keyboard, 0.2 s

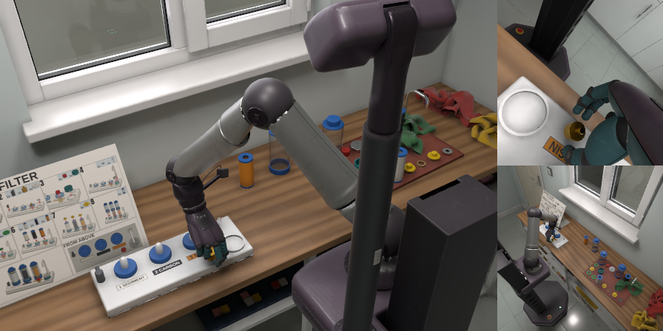R -135 1007 956, -10 98 14, 57 17 -80, 44, tips 15 17 124, 24 76 125, 6 76 125, -10 40 67, -21 39 59. Base. Camera 1868, -2 61 79, 100 4 0

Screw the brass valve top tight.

> x9 thumb 0 5 0 index 0 -6 0 middle 0 -4 0
